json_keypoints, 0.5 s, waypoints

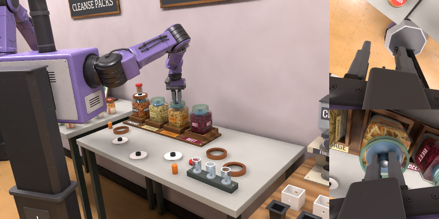R 581 -300 153, 0 0 -100, 7 -100 0, 17. L 380 330 262, 0 0 -100, 0 -100 0, 46. Base. Camera -824 -778 593, 89 35 -30, 34 -94 -9
{"right": {"points": [580.7, -300.3, 273.0, 579.3, -282.1, 152.9, 581.8, -318.7, 153.0]}, "left": {"points": [380.3, 330.0, 381.9, 380.0, 296.7, 262.0, 380.0, 362.9, 261.9]}, "base": [0.0, 0.0, 0.000]}

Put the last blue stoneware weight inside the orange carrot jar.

{"right": {"points": [580.5, -300.4, 261.0, 579.7, -285.6, 141.0, 581.8, -315.3, 141.0]}, "left": {"points": [380.1, 330.3, 381.9, 379.8, 297.0, 261.9, 379.8, 363.2, 261.8]}, "base": [0.1, 0.0, 0.000]}
